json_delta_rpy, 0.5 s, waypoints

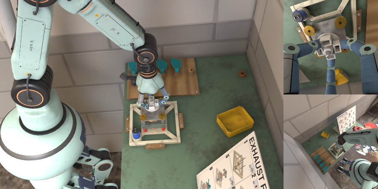R 343 -66 127, 1 0 -100, 86 52 0, 36, tips 0 -26 145, 22 14 145, -22 14 145. Base. Camera 215 -779 1035, 8 64 -77, 96 -25 -10

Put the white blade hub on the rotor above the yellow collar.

{"arm": {"position": {"x": -0.7, "y": -0.2, "z": 2.2}, "rotation": {"roll": 0.1, "pitch": 0.1, "yaw": 0.0}, "grip": 0.30, "thumb": {"thumb_x": 0.0, "thumb_y": -5.3, "thumb_z": 0.6}, "index": {"index_x": 3.7, "index_y": 2.2, "index_z": 0.7}, "middle": {"middle_x": -3.9, "middle_y": 2.1, "middle_z": 0.6}}, "base": {"forward": 0.0, "left": 0.1, "turn_left": 0.0}}
